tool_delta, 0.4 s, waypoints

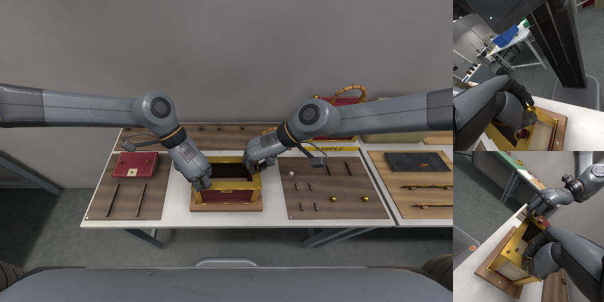R 88 479 272, -1 100 0, -100 -1 0, 0, tips 16 37 123, 24 55 125, 6 52 123, -14 42 57. L -90 476 227, 0 100 1, -75 0 66, 16, tips 17 -31 124, 25 -63 125, 6 -63 124, -13 -40 67. Base. Head 0 55. Camera 1405, 0 82 57, 100 0 0

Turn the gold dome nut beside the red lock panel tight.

R500499504500500500501t507537480i498474486m500479485r500499500 L498500501500500544484t501488496i500507498m500504499r500500495 B500500500 E501500
